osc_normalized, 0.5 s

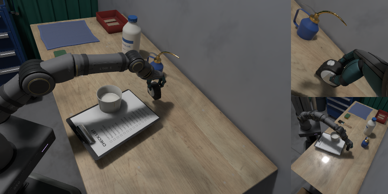R 526 464 118, 7 8 -99, 71 70 11, 27, tips 13 17 104, 18 56 105, 4 57 105. Camera 608 -216 717, -12 70 -70, 96 27 11

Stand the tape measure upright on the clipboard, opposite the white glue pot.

[-0.102, -0.681, 0.072, 0.011, 0.085, -0.002, 0.70, 0.000, 0.000, 0.000, 0.000, 0.000, 0.000, 0.000, 0.000, 0.000]
